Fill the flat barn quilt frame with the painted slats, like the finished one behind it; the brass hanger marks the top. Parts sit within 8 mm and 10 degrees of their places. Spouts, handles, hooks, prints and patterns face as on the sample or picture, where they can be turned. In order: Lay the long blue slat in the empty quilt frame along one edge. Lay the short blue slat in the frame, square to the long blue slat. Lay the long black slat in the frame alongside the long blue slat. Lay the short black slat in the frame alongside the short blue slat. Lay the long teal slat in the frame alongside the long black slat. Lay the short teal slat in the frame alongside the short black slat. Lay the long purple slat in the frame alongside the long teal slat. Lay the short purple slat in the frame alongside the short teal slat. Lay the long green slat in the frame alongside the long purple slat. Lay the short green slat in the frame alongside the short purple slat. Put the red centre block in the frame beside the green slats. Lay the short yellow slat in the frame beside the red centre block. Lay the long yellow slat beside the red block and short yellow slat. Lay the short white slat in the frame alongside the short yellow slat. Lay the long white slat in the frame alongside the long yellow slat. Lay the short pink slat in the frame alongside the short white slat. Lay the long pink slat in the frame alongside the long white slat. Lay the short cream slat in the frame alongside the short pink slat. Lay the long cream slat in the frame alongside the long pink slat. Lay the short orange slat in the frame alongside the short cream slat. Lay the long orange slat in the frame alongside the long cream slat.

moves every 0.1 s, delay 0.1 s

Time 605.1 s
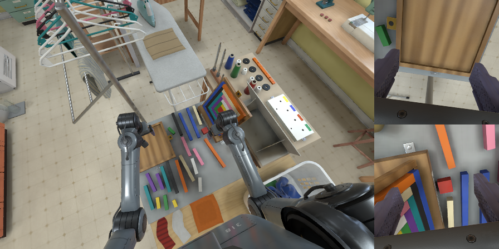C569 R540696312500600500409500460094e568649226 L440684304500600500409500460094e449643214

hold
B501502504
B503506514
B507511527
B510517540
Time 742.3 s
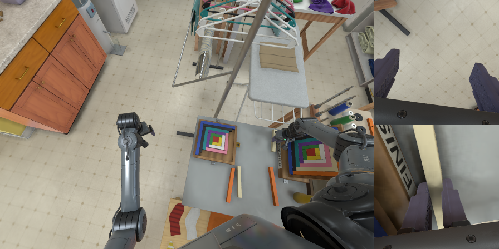C569 R648742317500600500403500526019e631612275 L442689304500600500409500458094e453647215

R500478501
R498476500
R491480499
R482486499
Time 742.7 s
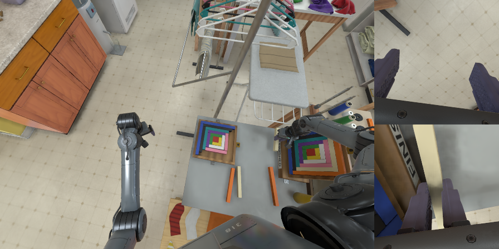C569 R648732317501600500403501526019e637603273 L442689304500600500409500458094e453647215

R469493498500499501500e504488503
R458498497
R446500497500498500500
R438501495499497500500
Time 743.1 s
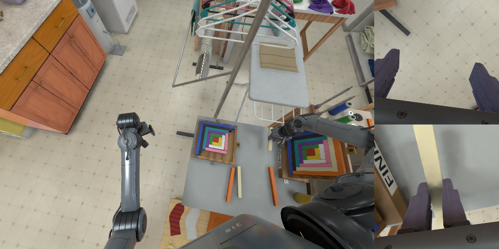C569 R633730316500600500403500525019e639598274 L442689304500600500409500458094e453647215

R433501495
R433500496500498500500
R433500496500497500500
R434500496
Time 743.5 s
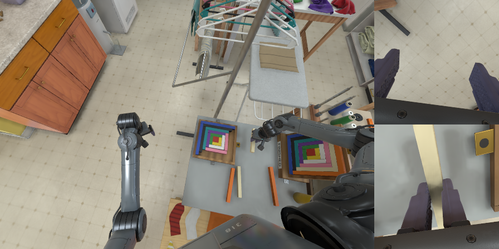C569 R604730313500600500402500521019e636603275 L442689304500600500409500458094e453647215

R439501496500498501500e481523508
R446502497500498500500e480521508
R458503497500498500500
R470504497
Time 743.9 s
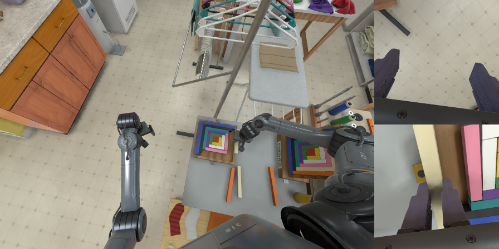C569 R578730311500600500402500518019e628613278 L442689304500600500409500458094e453647215

R484504499
R493503500
hold
hold
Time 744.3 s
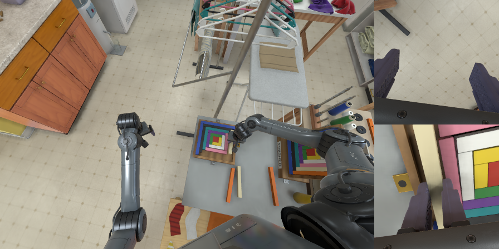C569 R571732310500600500402500517019e623618279 L442689304500600500409500458094e453647215

hold
R500509500
R499517499500499500500
R499517499
R499511501
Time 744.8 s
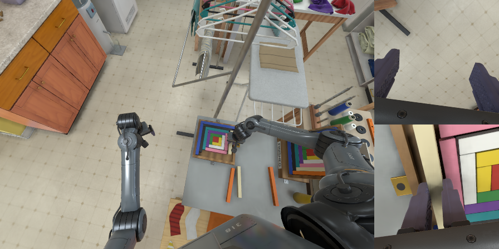C569 R571736310500600500401500517019e622620278 L442689304500600500409500458094e453647215

R498506504
R495503505500500500512
R497501504
hold
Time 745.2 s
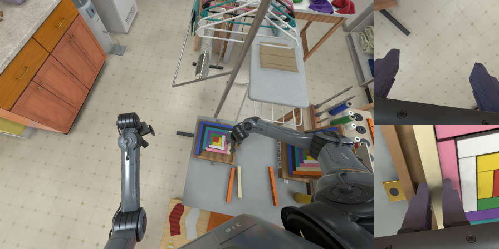C569 R570739311500600500401500516019e619622278 L442689304500600500409500458094e453647215

hold
hold
hold
hold
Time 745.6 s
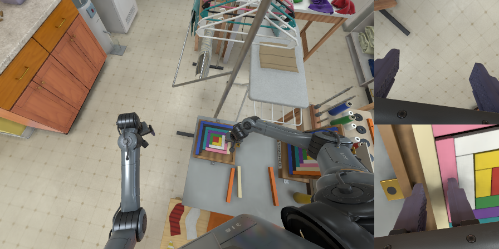C569 R570739312500600500401500517031e619622278 L442689304500600500409500458094e453647215

hold
R500496500
R500491499
R501487496
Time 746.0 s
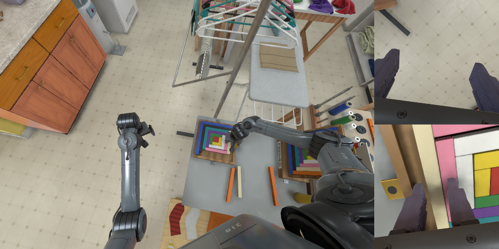C569 R570738312500600500401500516031e619622279 L442689304500600500409500458094e453647215

R502486490
R504488478500499500500
R507492464500498500500
R509497450500498500500
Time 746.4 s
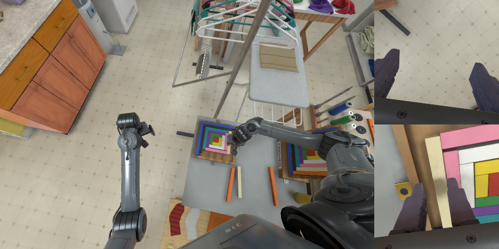C569 R571732305500600500401500515031e624618277 L442689304500600500409500458094e453647215

R510499443500498500500e520485486
R510500439500497500500
R510500439500497500500
R510501438500498500500
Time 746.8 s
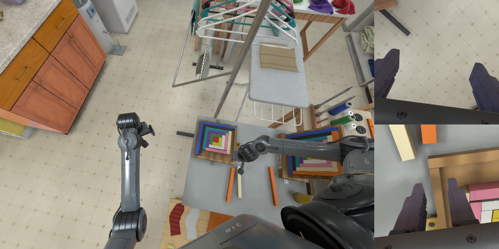C569 R576732280500600500401500512031e633612271 L442689304500600500409500458094e453647215

R510501442500498500500
R508501452500498500500
R507501464500498500500
R504501479
